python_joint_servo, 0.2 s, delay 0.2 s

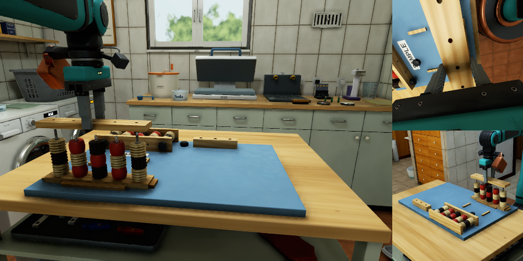R joints -6 -15 105 0 90 -81, 498 46 1051, 0 0 -100, -100 6 0, 48. Camera -37 -218 1180, 96 6 -26, 6 -100 0
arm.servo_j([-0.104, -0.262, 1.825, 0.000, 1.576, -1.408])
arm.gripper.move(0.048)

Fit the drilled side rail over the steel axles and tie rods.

arm.servo_j([-0.103, -0.263, 1.838, 0.001, 1.564, -1.407])
arm.gripper.move(0.038)
